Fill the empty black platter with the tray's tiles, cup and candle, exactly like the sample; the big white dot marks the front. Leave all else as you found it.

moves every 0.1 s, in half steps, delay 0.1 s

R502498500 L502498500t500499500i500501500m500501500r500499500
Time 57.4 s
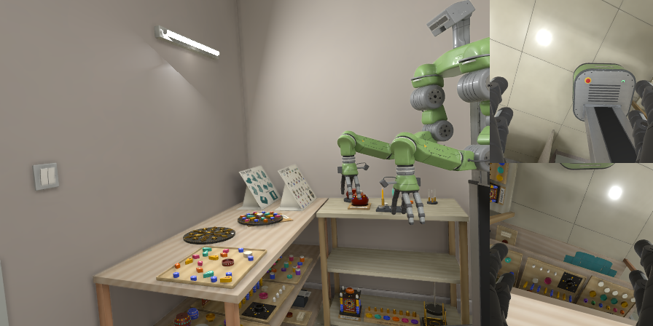C504 R619577645500600500497500400126t518426647i518574647m482574647r482426647e694530656 L641582550500600500503500600126t518574647i518426647m482426647r482574647e715536561

R497496494 L484494491500508500500t500494500i500506500m500506500r500494500
R489492486 L457488476500522500500t500488500i500512500m500512500r500488500
R481486475 L437482457500538500500t500488500i500512500m500512500r500488500
R477480466 L427476441500550500500t500491500i500511500m500511500r500489500
R484476460 L438468431500560502500t500494500i500511500m500511500r500489500
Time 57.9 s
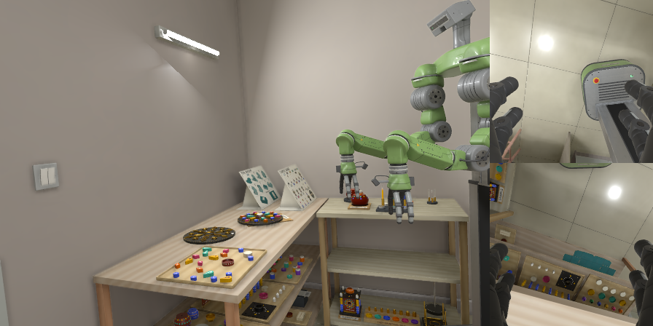C504 R615574640500600500497500400126t518426647i518574647m482574647r482426647e689528654 L628578541501600500530500596105t518561647i518440647m482440647r482561647e700534558

R492474457 L461464426500566502500t500495500i500511500m500511500r500489500
R500472459e490494490 L486464429498568502500t500495500i500511500m500511500r500489500e467476476
R509474462 L504466438498564502500t500494500i500511500m500511500r500489500
R510478469 L513470451498554500500t500493500i500511500m500511500r500489500
R508484480 L516478464498540500500t500492500i500511500m500511500r500489500
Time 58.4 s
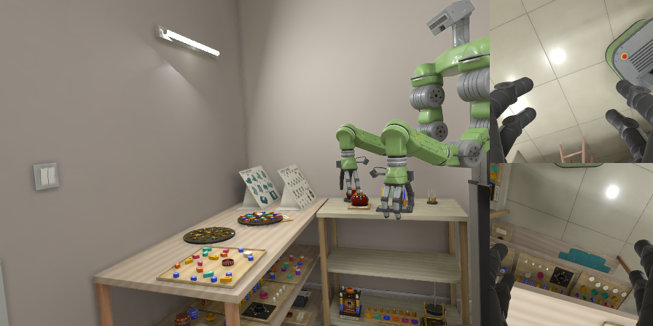C504 R615568629500600500497500400126t518426647i518574647m482574647r482426647e686525650 L624570523500600500578500563080t518552647i518456647m482456647r482544647e692530551

R504490487 L508486480500524500500t500491500i500512500m500512500r500488500
L503496495500510500500t500491500i500512500m500512500r500488500
L502498502t500491500i500512500m500512500r500488500
Lt500490500i500511500m500511500r500489500
Lt500488500i500506500m500506500r500494500
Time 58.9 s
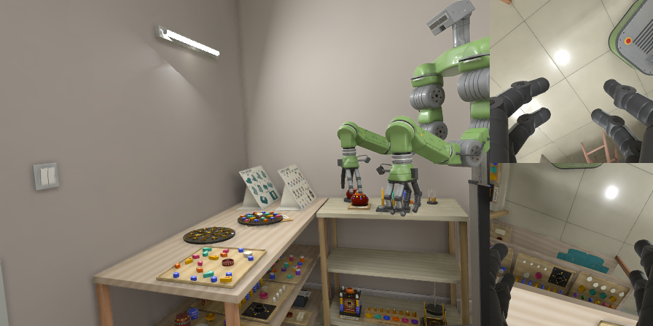C504 R615567628500600500497500400126t518426647i518574647m482574647r482426647e686525650 L625568520500600500585500553050t518538647i518472647m482472647r482528647e692529550

Lt500488500i500504500m500504500r500496500
R504498501 Lt500498499i500503499m500503499r500497499
R505498503 L505496503t500491497i500515495m500515495r500485495
R505498503 Lt500496500i500501500m500501500r500499500
Lt500493499i500507498m500507498r500493498
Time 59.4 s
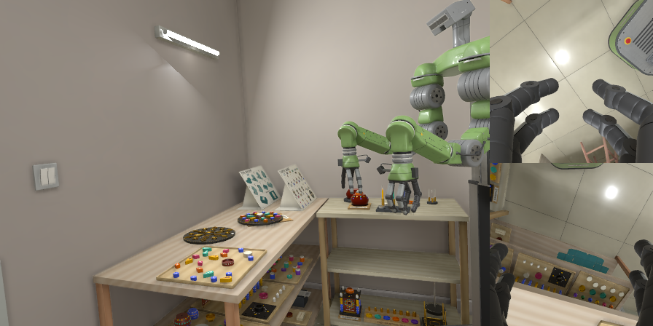C504 R616567628500600500497500400126t518426647i518574647m482574647r482426647e687525650 L625568521500600500585500553026t518524646i518482645m482482645r482518645e692529550

Lt500486496i500516494m500516494r500484494
Lt500500501i500495501m500495501r500505501
hold
Lt500507503 B503501496
B509502491
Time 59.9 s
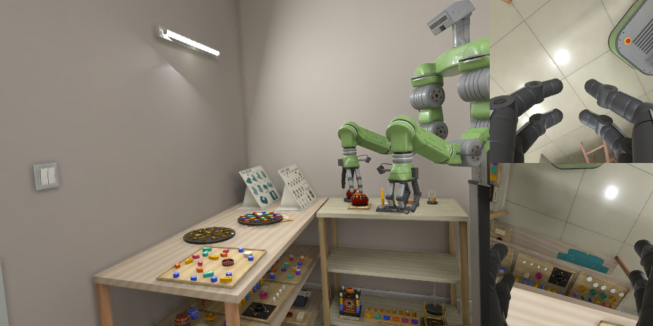C504 R615567628500600500496500400126t518426647i518574647m482574647r482426647e686525650 L625568521500600500585500553028t518523647i518479646m482479646r482521646e692529550

B515504484
B521505478
B527507472
B532508468
B537509463
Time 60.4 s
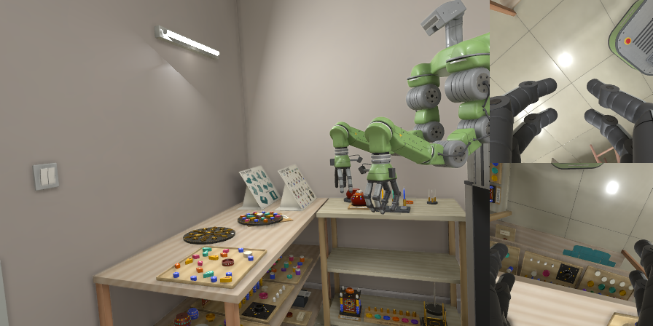C504 R605567637500600500487500401126t518426647i518574647m482574647r482426647e677525652 L604568529500600500589500545030t518523647i518477646m482477646r482523646e673529552

B541509458
B545510453
B548511449
B551512446
B555512444
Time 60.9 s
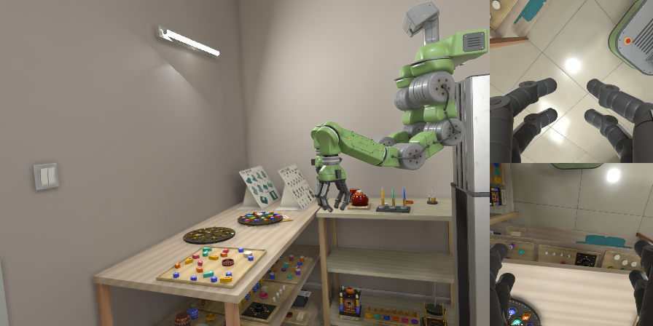C504 R586567657500600500469500405126t518426647i518574647m482574647r482426647e660525659 L566568551500600500596500528030t518523647i518477646m482477646r482523646e638529561

B557512442
B557512441
B557512440
B558513440
B557513442
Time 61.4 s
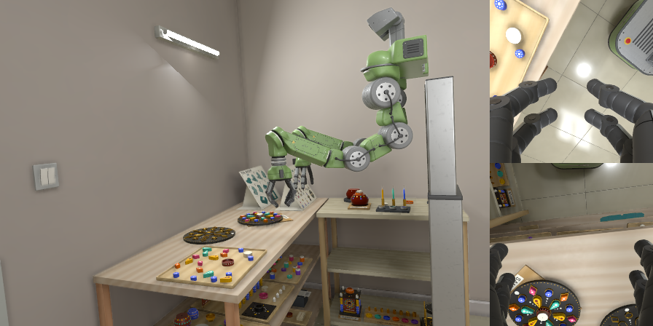C504 R567567690500600500447500415126t518426647i518574647m482574647r482426647e641525671 L521568593500600500600500503030t518523647i518477646m482477646r482523646e598529582

B555512443
B553511445
R504498501 B551511447
B548511450
B545510453
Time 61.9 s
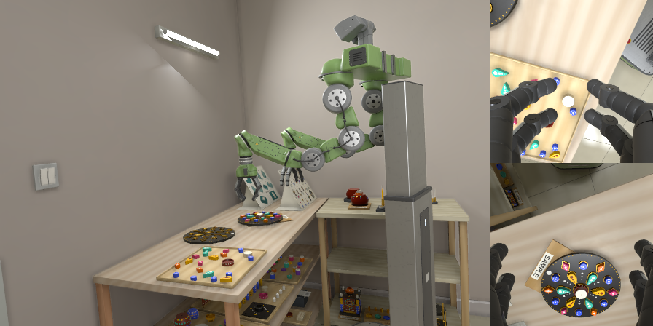C504 R558567717500600500432500427126t518426647i518574647m482574647r482426647e627525686 L495568630500600500599500485030t518523647i518477646m482477646r482523646e566529608

L504498499 B540509458
B536509463
B531508468
B526506473
B519505480
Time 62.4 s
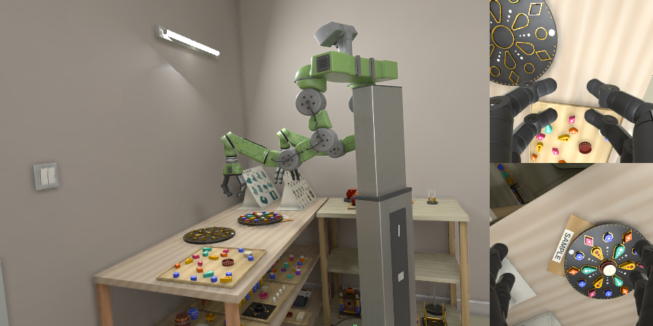C504 R555567737500600500422500437126t518426647i518574647m482574647r482426647e619525698 L481568660500600500596500471030t518523647i518477646m482477646r482523646e548529628

B513504486
B508502491
hold
hold
hold
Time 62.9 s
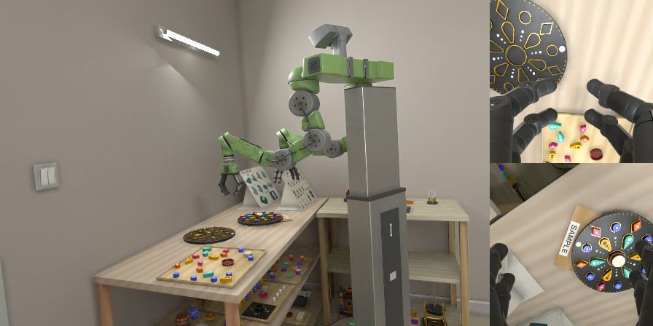C504 R556567741500600500421500439126t518426647i518574647m482574647r482426647e618525700 L479568666500600500595500468030t518523647i518477646m482477646r482523646e544529633

hold
hold
hold
R502504500 L502504500
R504514497e500516500 L504514499e500516500
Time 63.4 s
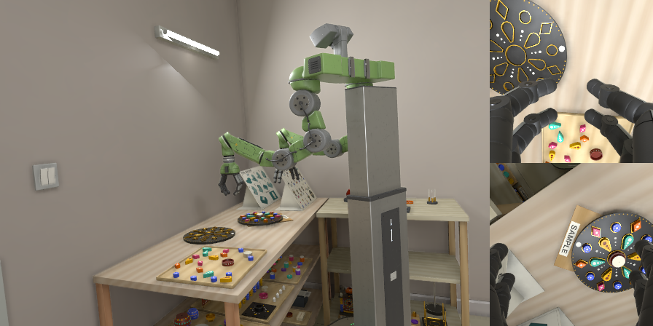C504 R556567742500600500421500439126t518426647i518574647m482574647r482426647e618525700 L479568666500600500595500468030t518523647i518477646m482477646r482523646e544529633

R504528497e498532500 L504528497e498530500
R504542499e498542502 L504542497e498542500
R502552500e500546500 L502550500e498548500
R502550500e500548500 L502550502e498548500
R502544500e498546500 L502544500e498546500
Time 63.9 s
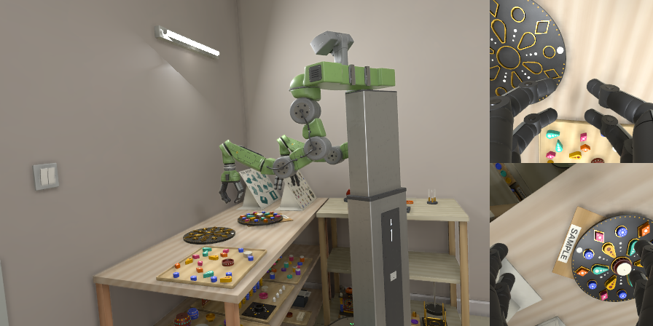C504 R556579741500600500421500439126t518426647i518574647m482574647r482426647e618536700 L479580666500600500595500468030t518523647i518477646m482477646r482523646e544541633

R502542500e498544502 L502540500e498544500
R504542499e498544500 L502540500e498542500
R504540499e498542500 L502540500e498542500
R502540500e498540500 L504538497e498542500
R502540500e498540500 L502538500e498542500
